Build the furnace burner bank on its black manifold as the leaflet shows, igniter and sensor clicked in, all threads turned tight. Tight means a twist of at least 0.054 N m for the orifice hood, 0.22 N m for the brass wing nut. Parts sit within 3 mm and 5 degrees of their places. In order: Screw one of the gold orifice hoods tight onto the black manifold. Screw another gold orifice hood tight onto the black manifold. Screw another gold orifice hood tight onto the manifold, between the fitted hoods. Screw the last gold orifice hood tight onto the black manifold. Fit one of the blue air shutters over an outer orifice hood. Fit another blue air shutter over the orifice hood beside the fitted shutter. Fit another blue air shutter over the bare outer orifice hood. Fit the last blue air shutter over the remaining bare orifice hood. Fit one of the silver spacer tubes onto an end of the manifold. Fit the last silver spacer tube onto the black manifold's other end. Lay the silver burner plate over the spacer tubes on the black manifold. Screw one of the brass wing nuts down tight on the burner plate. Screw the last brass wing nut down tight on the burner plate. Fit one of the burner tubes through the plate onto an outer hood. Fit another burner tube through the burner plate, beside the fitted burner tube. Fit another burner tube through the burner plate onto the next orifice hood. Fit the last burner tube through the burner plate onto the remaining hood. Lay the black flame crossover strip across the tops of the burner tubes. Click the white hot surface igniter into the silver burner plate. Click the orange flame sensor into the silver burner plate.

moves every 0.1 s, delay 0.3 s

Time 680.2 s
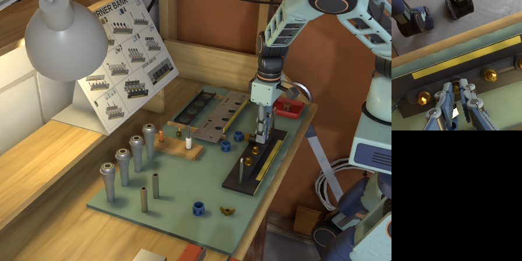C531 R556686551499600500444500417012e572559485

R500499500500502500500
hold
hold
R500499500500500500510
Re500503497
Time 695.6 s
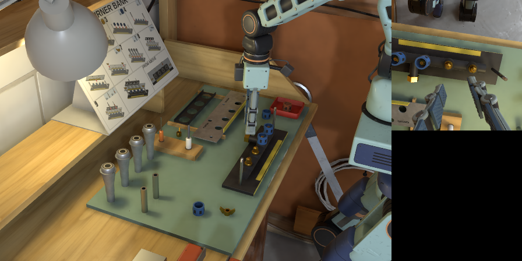C531 R541665531499600501500501400041e593549475

R467505455500497501500e496520483
R467506455499497501500e494519486
R467510457499497501500e491521489
R469516460499497500500e488523490
R476525469499498501500
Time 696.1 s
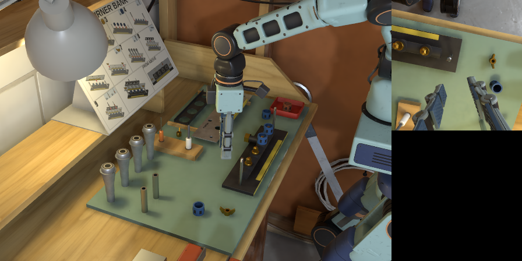C531 R524668506500600501506501400041e592559464

R483531478499498501500
R491530488
R496523496
R499513500
hold
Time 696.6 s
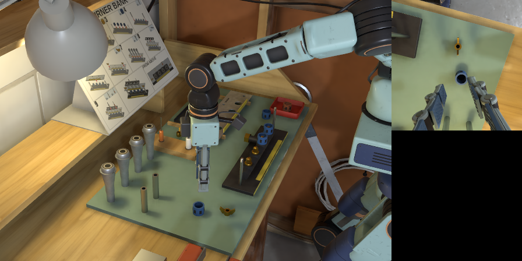C531 R510678486500600501511501401041e586572459

hold
hold
R500508500
R500516500
R499520500
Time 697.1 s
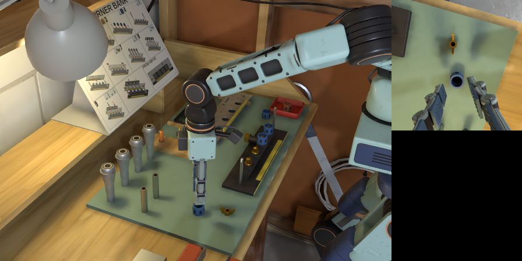C531 R509685485500600500511500401041e583575458

R500520500e495513497
R500516500
R500511500
R500505500
hold
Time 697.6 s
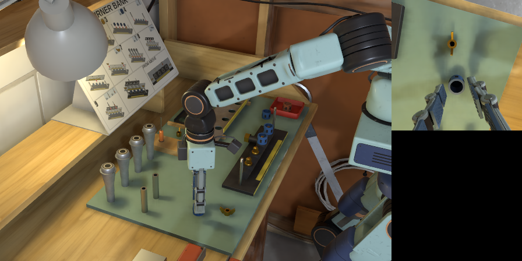C531 R509693485500600500511500401041e581579458

hold
hold
R500500500500500500460
hold
hold
hold
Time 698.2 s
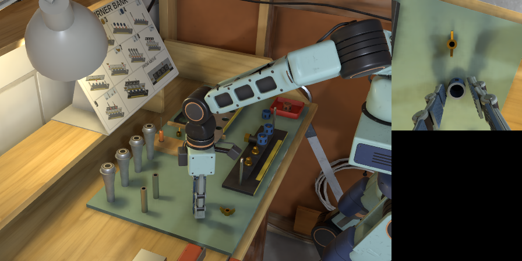C531 R509696485500600500511500401041e580581457

hold
hold
R501494501
R502482502500499500500
R506469506500494500500
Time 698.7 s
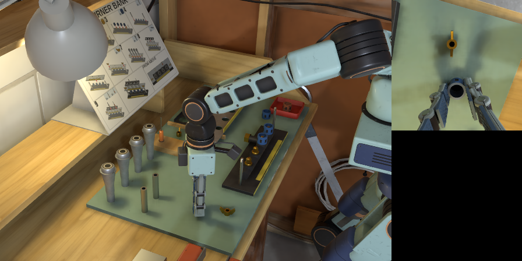C531 R509696485500600500511500401027e580581457

R512459513500486500500
R520458522500478500500e518463511
R527463529500471499500
R531469533501467499500
R533473536501464499500
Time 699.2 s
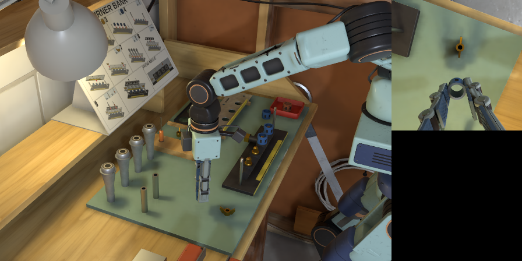C531 R512684488499600500521500402027e585571460

R535475537501462499500
R535476538500462499500
R534483537500463499500e519469534
R533496536501464499500e513477532
R526514528501472499500e499488524
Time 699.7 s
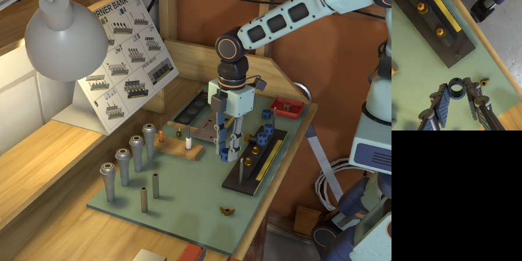C531 R528666506499600500575501433027e595548473

R515530517501483499500
R507535508501492500500
R502530503
R501518501
R500508500500500500500
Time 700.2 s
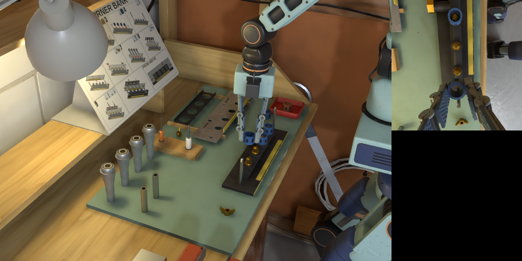C531 R543669523500600499598500483027e597539488

hold
hold
hold
hold
hold
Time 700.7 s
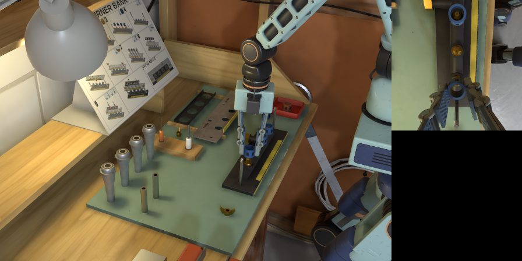C531 R543678523500600500599500485027e591542488

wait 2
R500506500
R500512500
R500514500
R500512501
R500510500
R500508500
R500504500
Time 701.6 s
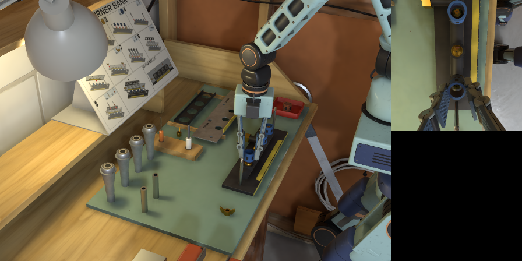C531 R543682523500600500599500485027e587544488

hold
hold
R500501500500500500514
hold
hold
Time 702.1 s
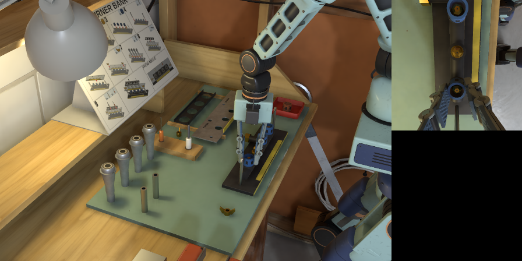C531 R543685523500600500599500485027e585546489

hold
hold
hold
R501488501
R502476505
R505469516
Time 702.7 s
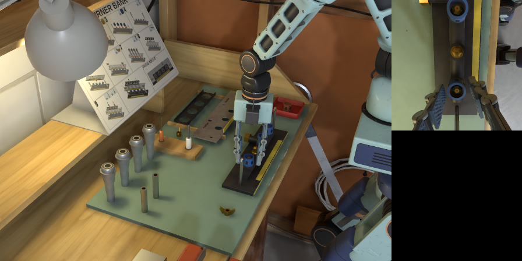C531 R543685523500600500599500485041e585546489

R509469529e517484513
R513478541e508488518
R515489548e497494523
R516496552e490497526
R516498553e487500527
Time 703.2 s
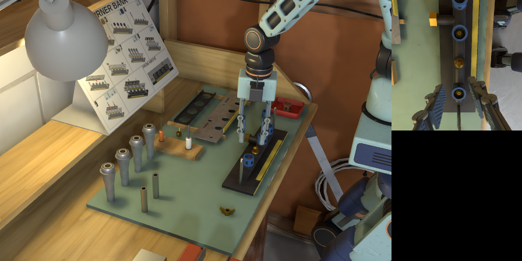C531 R546672532499600500599501485041e593539493

R516500552
R516500552
R516500552
R516500552
R516500552
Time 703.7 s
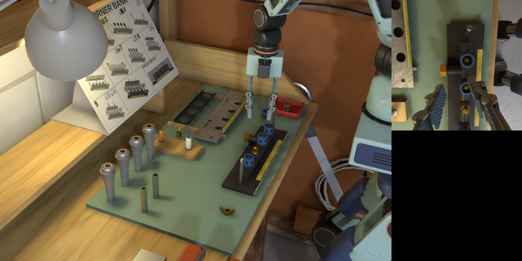C531 R554670561500600499599500485041e588537507

R516501551501501500500e486510530
R516505550e484513532
R515511548e484516535
R512521538
R508529526
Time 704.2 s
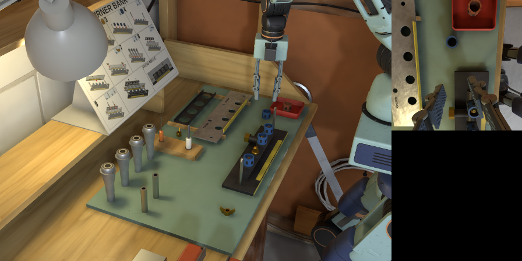C531 R562671589500600500599500484041e580541525

R504528514
R502522505
R501512500
hold
hold
